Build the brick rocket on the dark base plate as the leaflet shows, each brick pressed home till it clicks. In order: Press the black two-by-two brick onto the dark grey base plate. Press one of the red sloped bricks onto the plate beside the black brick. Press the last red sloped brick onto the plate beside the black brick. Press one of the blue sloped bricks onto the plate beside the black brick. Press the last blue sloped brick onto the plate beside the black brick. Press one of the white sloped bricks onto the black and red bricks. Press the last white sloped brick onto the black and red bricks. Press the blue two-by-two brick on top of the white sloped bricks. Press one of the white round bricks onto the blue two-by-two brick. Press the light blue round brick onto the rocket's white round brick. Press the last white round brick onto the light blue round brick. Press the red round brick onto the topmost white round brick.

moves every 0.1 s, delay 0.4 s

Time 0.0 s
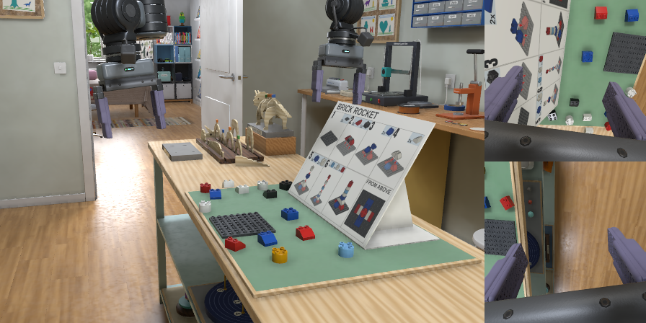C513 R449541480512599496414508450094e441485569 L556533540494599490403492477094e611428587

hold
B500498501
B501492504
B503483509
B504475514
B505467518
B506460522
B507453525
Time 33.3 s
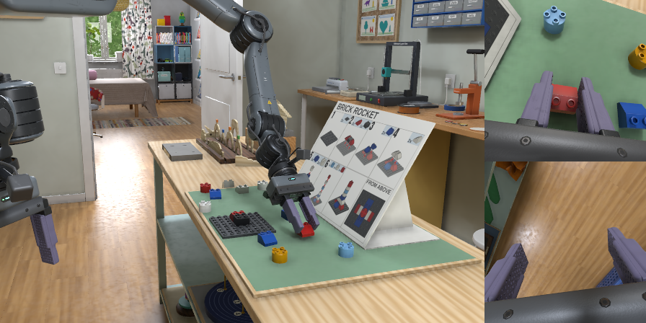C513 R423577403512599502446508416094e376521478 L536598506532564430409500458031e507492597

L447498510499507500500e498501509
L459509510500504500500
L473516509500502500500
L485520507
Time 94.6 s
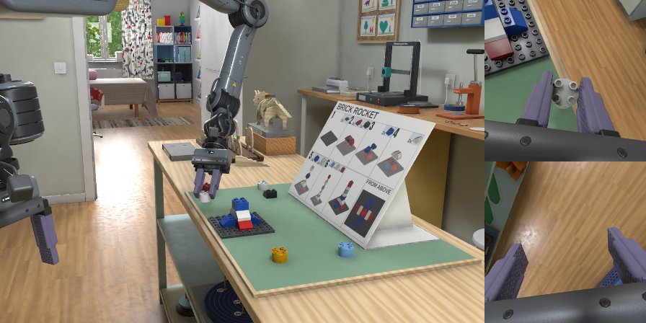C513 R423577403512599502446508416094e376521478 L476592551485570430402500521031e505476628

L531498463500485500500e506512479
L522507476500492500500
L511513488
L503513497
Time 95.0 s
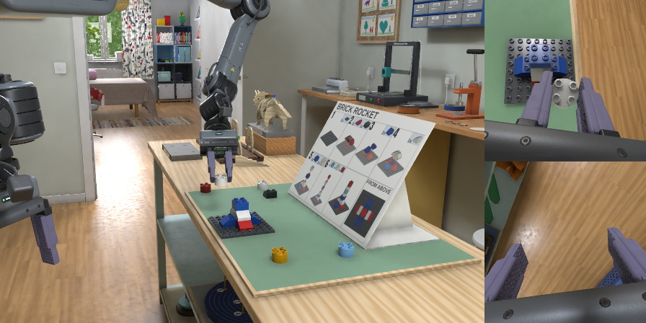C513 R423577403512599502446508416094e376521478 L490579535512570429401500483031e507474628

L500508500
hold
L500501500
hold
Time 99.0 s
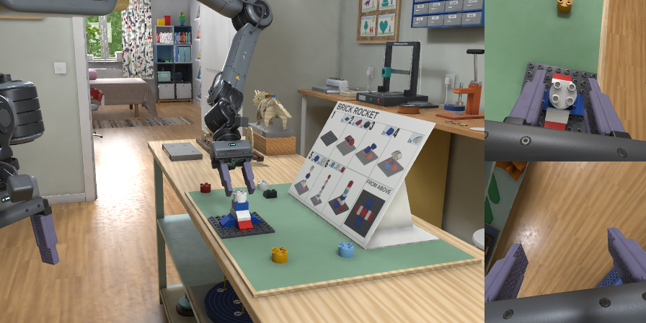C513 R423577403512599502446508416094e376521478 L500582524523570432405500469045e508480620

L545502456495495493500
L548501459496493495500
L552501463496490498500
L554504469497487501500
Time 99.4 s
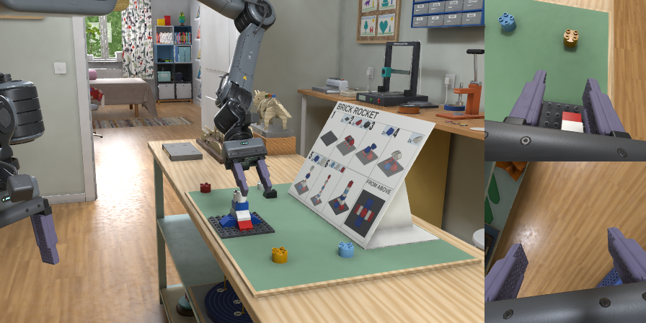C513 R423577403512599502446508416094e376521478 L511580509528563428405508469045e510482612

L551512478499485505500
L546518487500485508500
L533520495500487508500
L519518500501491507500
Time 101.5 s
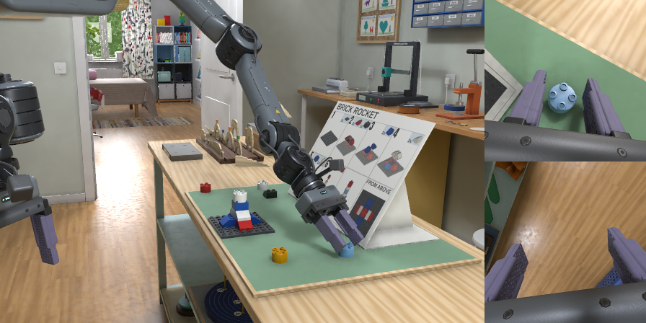C513 R423577403512599502446508416094e376521478 L556600482549561438422500437045e497502572

L500500500500500500460
L500500500500500500460
L500500500500500500460
hold
L500500500500500500468
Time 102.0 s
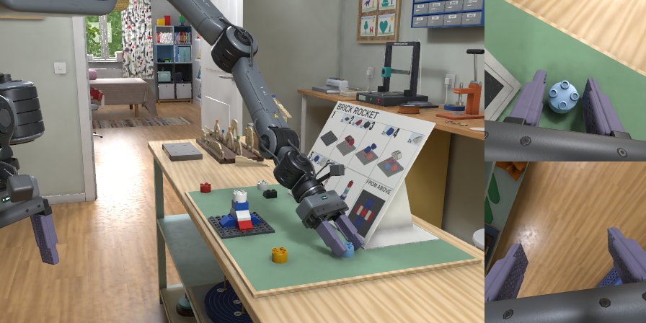C513 R423577403512599502446508416094e376521478 L556601482549562439422500437045e495503570

hold
hold
hold
L500496500
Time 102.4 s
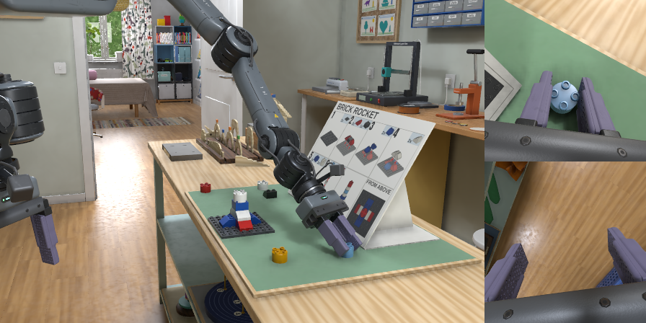C513 R423577403512599502446508416094e376521478 L556601482549562439422500437031e495503570

L500490500
L500479501500501500500
L497468503500504500500
L487461510500513500500e531468540
L474460518500523500500
L464468526500527500500
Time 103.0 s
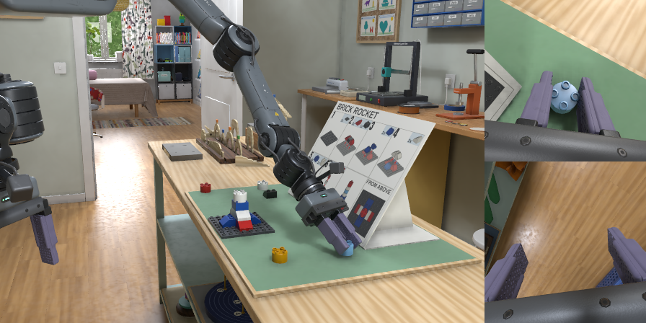C513 R423577403512599502446508416094e376521478 L556600482549561439422500437031e497502572

L457477529500529501500
L453485530500530501500
L452489531500530501500
L452492532499530501500
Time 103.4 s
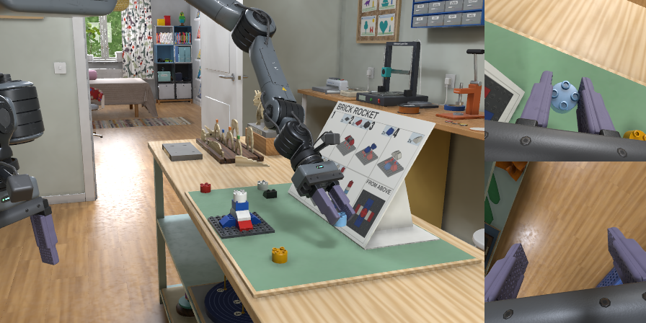C513 R423577403512599502446508416094e376521478 L550584486538562431412501452031e509489589

L452494533499530501500
L452495533500530500500
L452496533500528500500
L456499530500521501500
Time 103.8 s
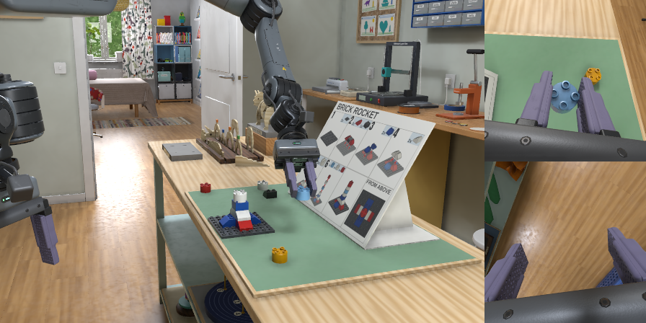C513 R423577403512599502446508416094e376521478 L530576500505562422400500494031e514478605

L461503527500514501500e500493507
L473509518
L486513509500502500500
L495512504
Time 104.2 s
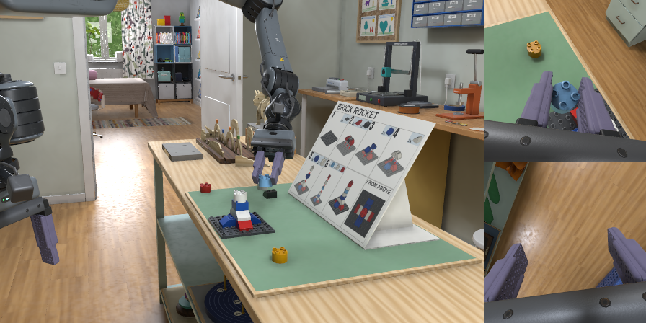C513 R423577403512599502446508416094e376521478 L510573514472562426407501536031e514471613

L499508501
hold
L500501500
hold
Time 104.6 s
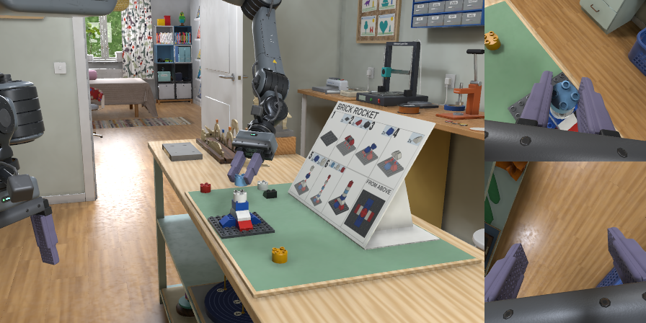C513 R423577403512599502446508416094e376521478 L498576522463561430412500547031e514470615

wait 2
L501501500
L500502500
L500502500
L500502500
L500502500
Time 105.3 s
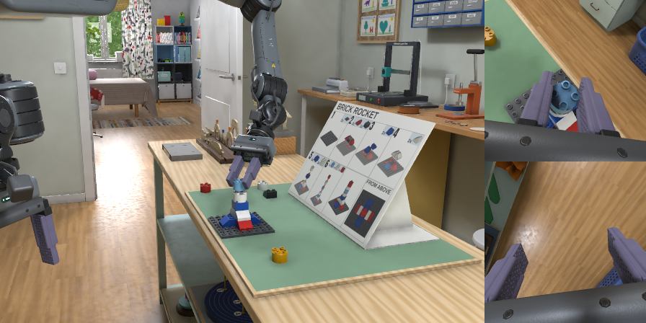C513 R423577403512599502446508416094e376521478 L497578523463562431412500547031e514471614

L500503500
L500505500
L499506501501500500500
L499510502502499499500
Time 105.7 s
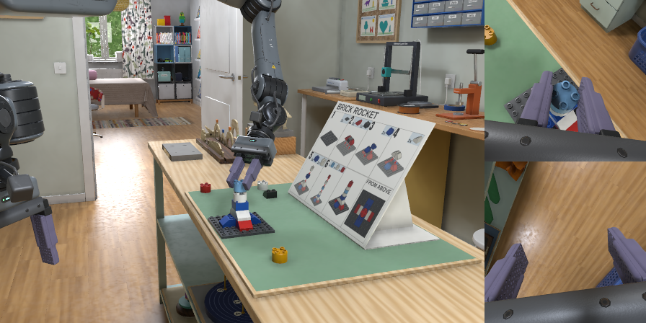C513 R423577403512599502446508416094e376521478 L498579523463562431412500547031e513472614

L499513504503499498500
hold
hold
L499507503502500499500
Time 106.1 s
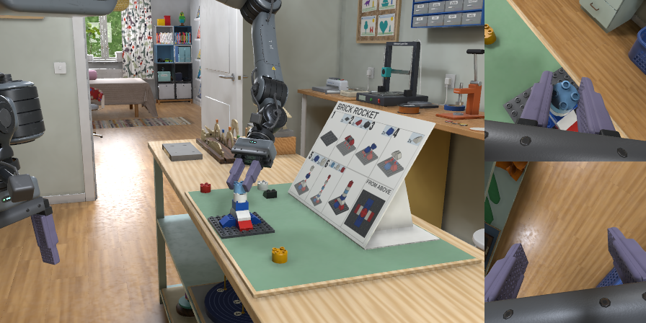C513 R424577403512599502446508416094e376521478 L497580523463561430412500547031e513473613

L499504501501500500500
L500502501
L500500500500500500500
hold
hold
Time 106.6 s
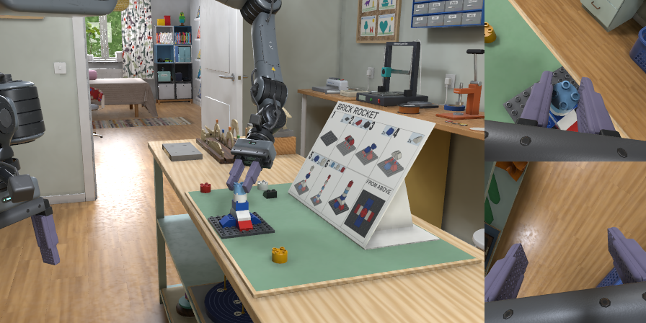C513 R424577403512599502446508416094e376521478 L497581523463562431412500547031e513473613

L500500500500500500513
hold
hold
hold
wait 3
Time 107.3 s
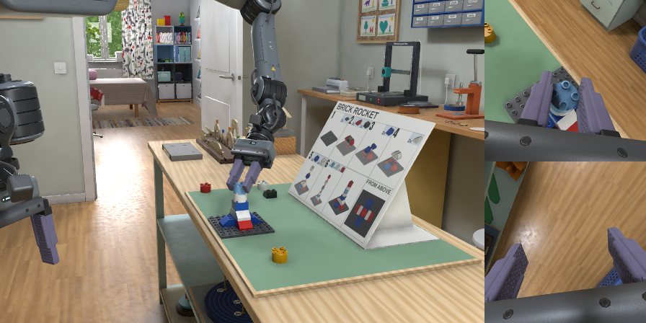C513 R423577403512599502446508416094e376521478 L497581523463562431412500547031e513473613

hold
L501496502
L502491505500499500500
L506486517500498500500
L509485531500494500500
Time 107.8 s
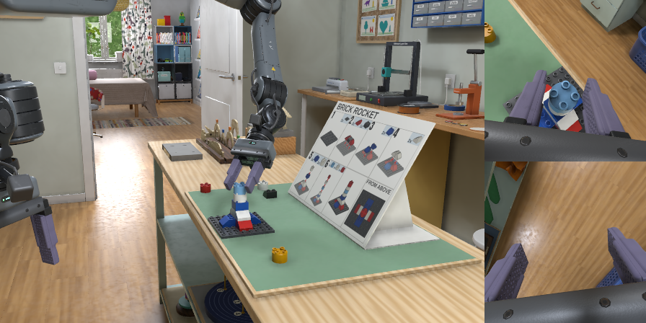C513 R423577403512599502446508416094e376521478 L497581523463562431412500547044e513473613

L511491547501484500500
L512499556502474500500
L513505560503469500500
L514508560502468499500
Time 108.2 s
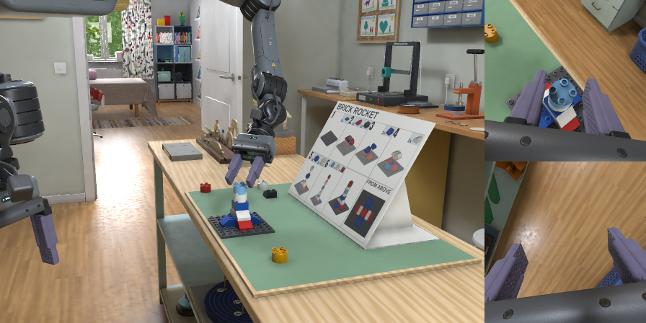C513 R423577403512599502446508416094e376521478 L499577526464562430411500546044e513470618

L514509559502468499500
L513511561503468500500
L513512561502468501500
L513513560502468501500
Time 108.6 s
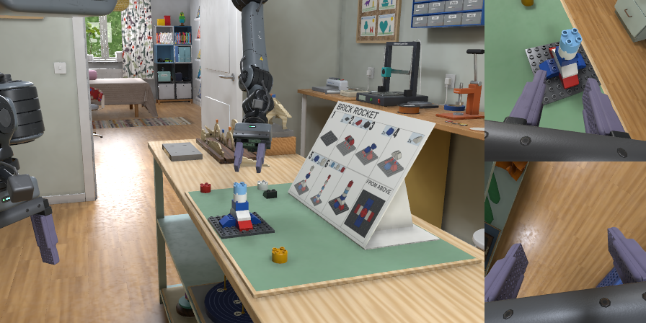C513 R423577404512599502446508416094e376521478 L504576549490564424401499513044e506462636

L513515559502470501500
L512516556502474501500
L509517544501484500500
L506516528501494500500
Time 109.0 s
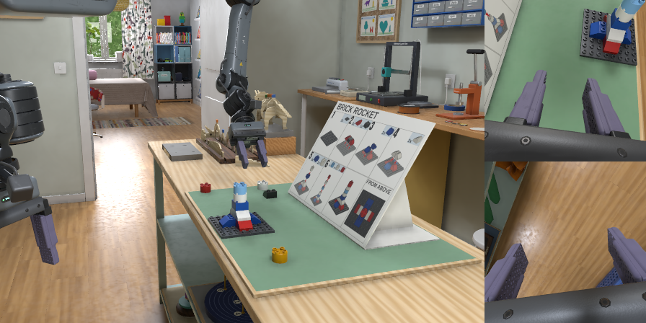C513 R423577403512599502446508416094e376521478 L510580576526567431406500465044e501461642

L503513513
L501508504
L500504500
L500502499
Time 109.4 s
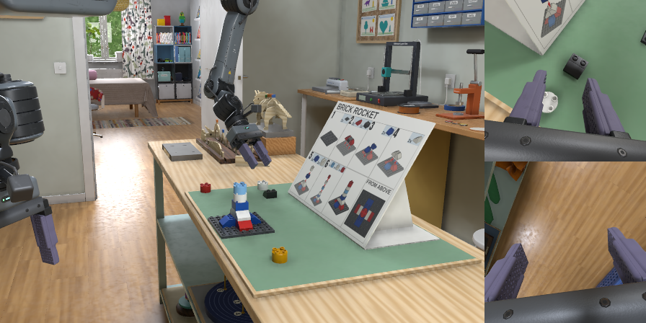C513 R423577403512599502446508416094e376521478 L516586600548569446425500434044e499466643

hold
hold
L500503499
L501507498
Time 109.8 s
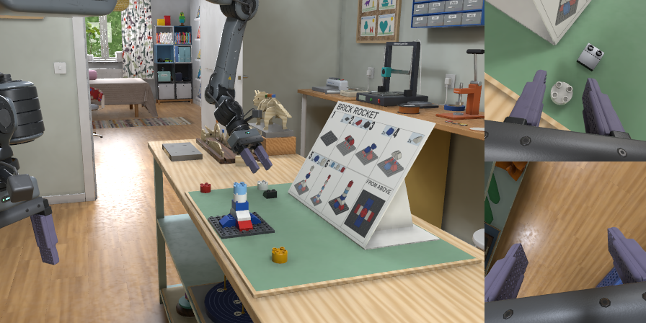C513 R423577403512599502446508416094e376521478 L516590603548570447426500433044e498469642

L502513498
L502519497
L502520497
L501518498
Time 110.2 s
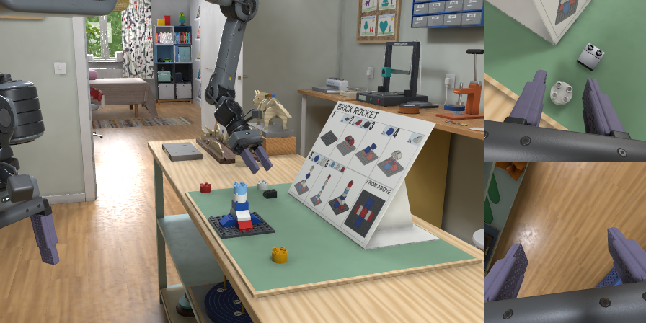C513 R423577403512599502446508416094e376521478 L516591603548570447426500433044e498470641

L501512499500499500500
L501507499
hold
hold
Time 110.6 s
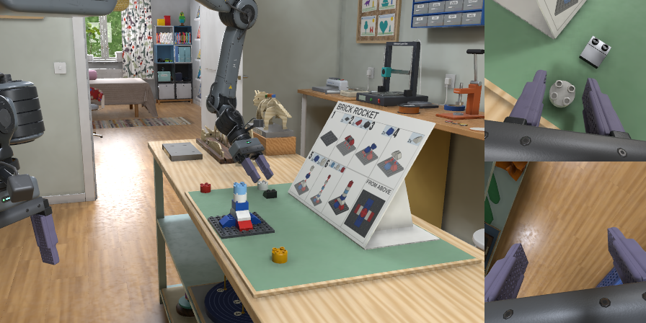C513 R423577403512599502446508416094e376521478 L517598602548570447426500433044e498477639

hold
L500500500500500500460
L500500500500500500460
L500500500500500500460
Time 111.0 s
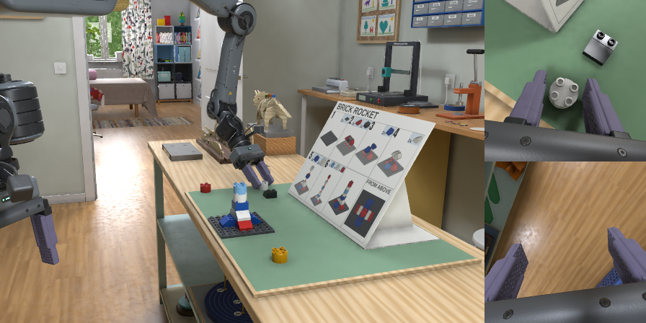C513 R423577403512599502446508416094e376521478 L518602601549570447426500432044e497481637

hold
hold
L500500500500500500464
hold
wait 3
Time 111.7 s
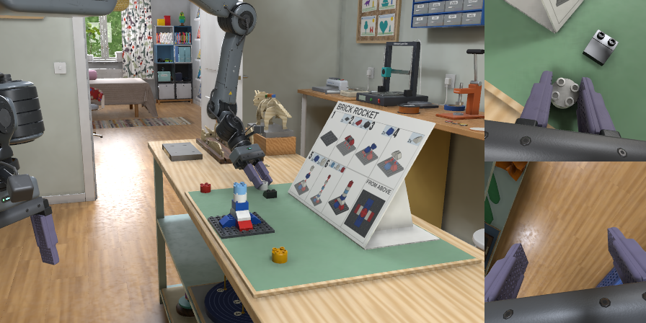C513 R423577403512599502446508416094e376521478 L518602601549570447426500432031e497481637

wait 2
L500495500
L500489500
L500475499
L499462495500501500500
L497455482500503500500
L493456466499504500500
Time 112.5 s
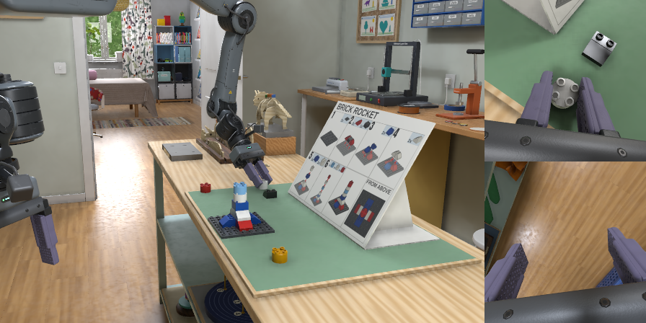C513 R423577403512599502446508416094e376521478 L518600601549570447426500432031e497480637

L490464452499505500500
L488474444499505500500
L487482440500505500500
L486486439500505500500
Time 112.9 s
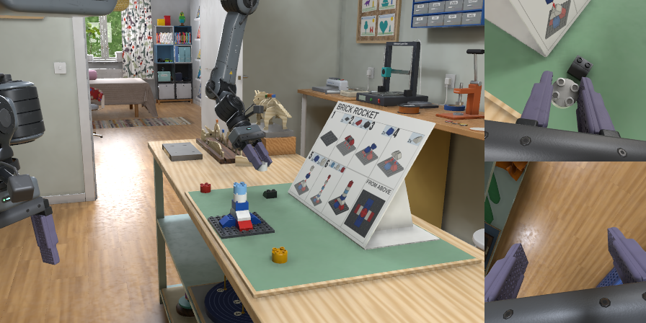C513 R423577404512599502446508416094e376521478 L517584596547570446425501434031e499465643

L486490439500505500500
L487492439500504500500e511518480
L487493438500504500500
L487495438500505500500
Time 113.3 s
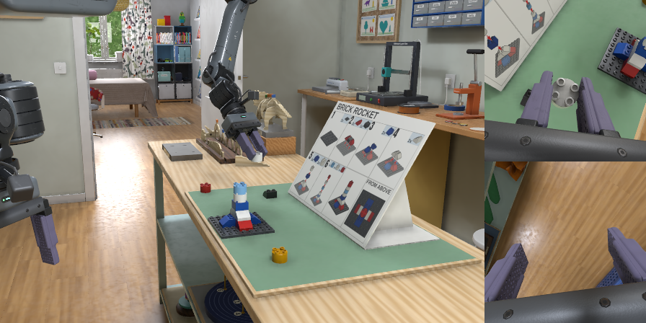C513 R423577403512599502446508416094e376521478 L511573571544570443420500440031e500459644

L487498442
L488501449500502501500
L492507465
L496512481
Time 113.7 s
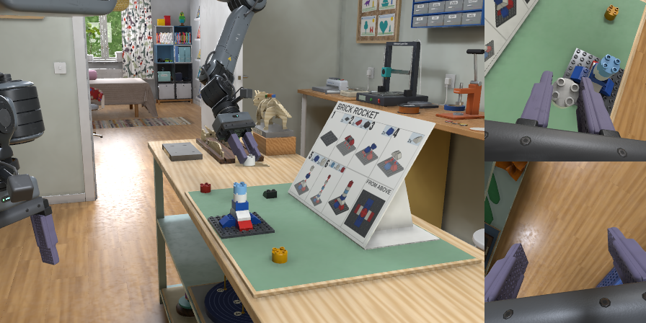C513 R423577403512599502446508416094e376521478 L505569544540570440416501445031e504467636

L498511493
L499508498
hold
hold
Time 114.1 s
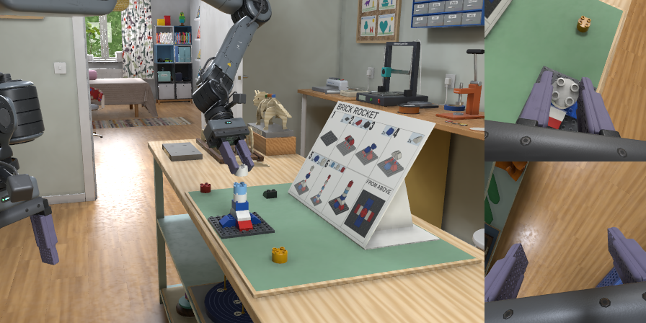C513 R423577403512599502446508416094e376521478 L501571525537570439415500448031e507477624

hold
hold
hold
L500501500
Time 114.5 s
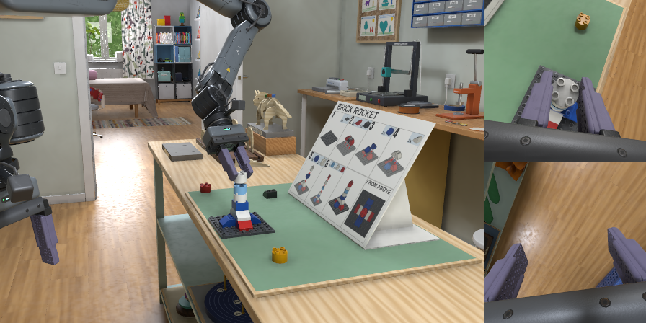C513 R423577403512599502446508416094e376521478 L500574524537570439415500448031e507480621

L500502500
L500502500
L500502500
L500502500
L500503500
L500505501
L499507502
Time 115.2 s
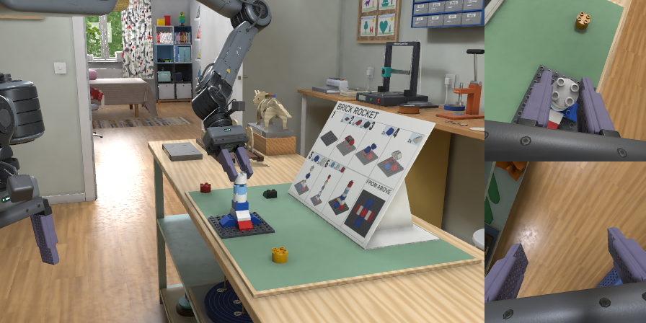C513 R423577403512599502446508416094e376521478 L500575524537570439415500448031e507480621

L498511503502500501500
L497513504503500501500
L496512505
L497511504
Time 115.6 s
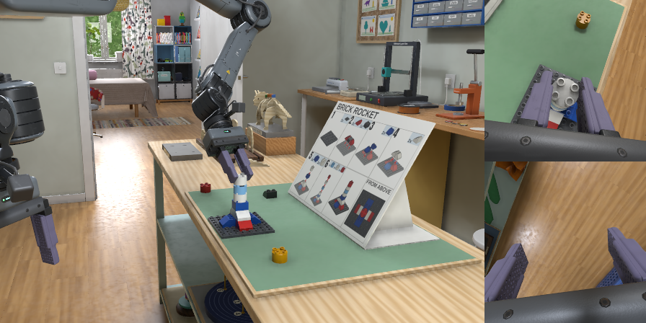C513 R423577403512599502446508416094e376521478 L500575524537570439415500448031e507481621

L498508503502500501500
L499504502501500500500
L499502501
L500501501e503498497
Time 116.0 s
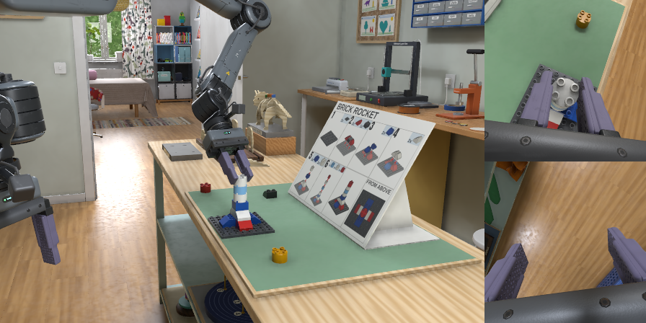C513 R424577403513599502446508416094e376521478 L500576524538569439415500448031e506482620

hold
hold
hold
hold
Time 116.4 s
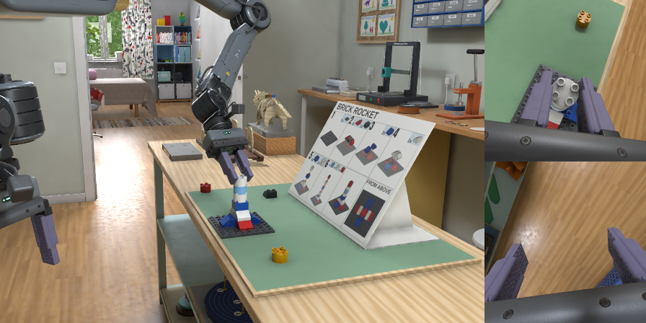C513 R423577403512599502446508416094e376521478 L500576524538569439415500448031e506482620

L500501500500500500513
hold
hold
hold
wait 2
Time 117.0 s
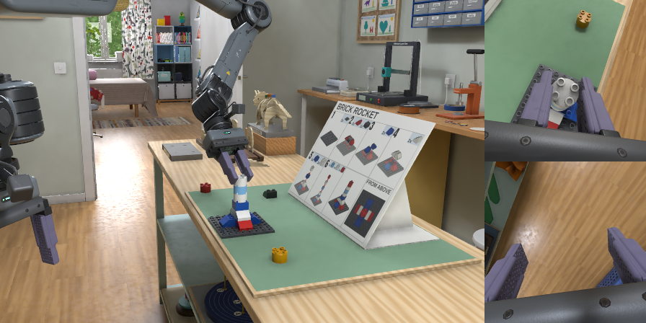C513 R423577403512599502446508416094e376521478 L500576524538569439415500448031e507481620

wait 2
L499496501
L497491505
L493487515
L489486528500501500500
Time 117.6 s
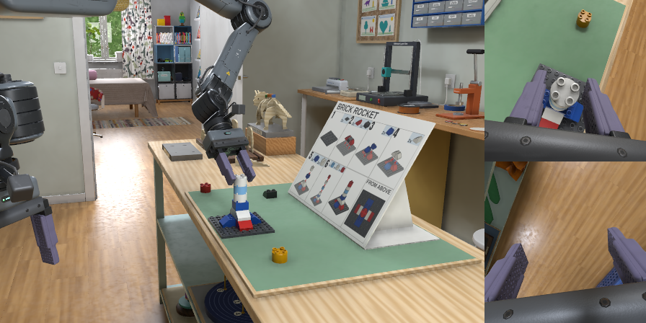C513 R423577403512599502446508416094e376521478 L500576524538570439415500448044e507481620

L484493542500504500500
L481502552500505500500
L479509556500506500500
L479512556500506500500
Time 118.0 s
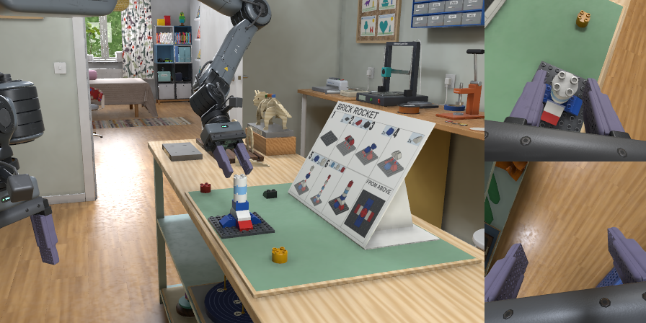C513 R423577403512599502446508416094e376521478 L498572528538570439415500448044e507479623

L480514555500506500500
L481515555499507500500
L481516555499507500500
L480517555500506500500e494504505
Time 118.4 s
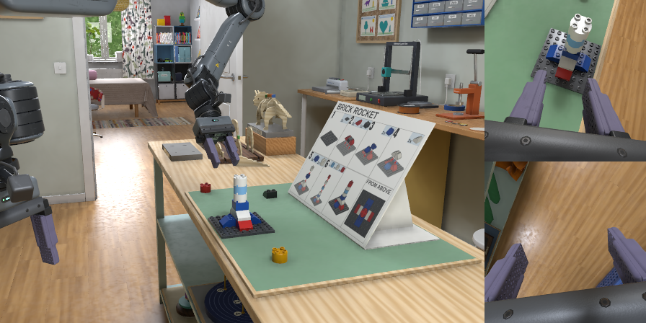C513 R423577403512599502446508416094e376521478 L490573551532570436411500455044e503472635

L481518553500505500500e493509503
L482518548500505500500e490512505
L486518538
L491516524
